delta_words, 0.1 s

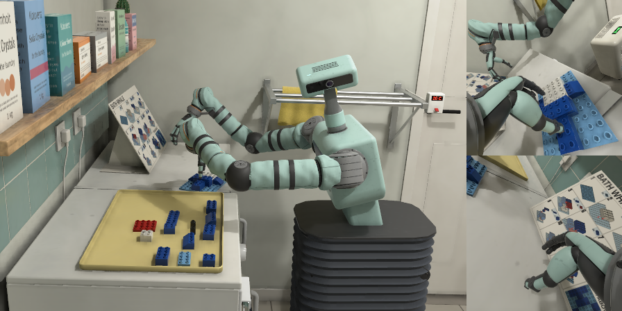R -183 601 2107, 1 100 0, -85 1 -53, 64, tips 13 1 104, 18 78 105, 3 78 105. L -90 621 1789, 5 100 2, -8 2 -100, 44, tips 13 -1 105, 13 -79 105, 5 -37 62. Base. Camera 1527, 1 30 95, 100 -4 0

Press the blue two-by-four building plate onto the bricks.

R right 0 open 1t499500500i500500500m500500500 L left 4 down 1 away 1 ccw 14 close 15t500488500i500513500m500500500 B500500500
